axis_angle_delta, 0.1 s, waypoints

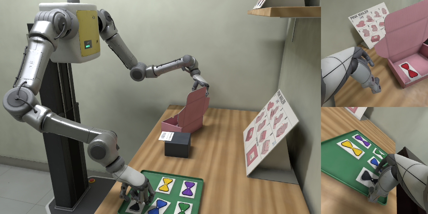R 532 -571 818, 0 0 -100, 100 -6 0, 34, tips 14 16 125, 17 85 126, 7 47 80, -11 44 71. L 678 239 938, -15 -27 -95, -89 46 1, 25, tips 15 -22 122, 17 -79 123, 7 -47 80, -11 -43 72. Base. Camera 764 -1250 1430, -20 92 -35, 98 21 -1

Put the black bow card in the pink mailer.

right position: 0.0 0.1 -1.0; rotation: -0.40 -0.75 0.53 0.5; gripper: 3.3; thumb: 0.0 0.1 0.0; middle: 0.0 0.0 0.0; ring: 0.0 0.0 0.0
left position: 0.0 0.0 0.0; gripper: 2.5; thumb: 0.0 0.0 0.0; index: 0.0 0.1 0.0; middle: 0.0 0.0 0.1; ring: 0.0 0.0 0.0
base: 0.1 0.0 0.0
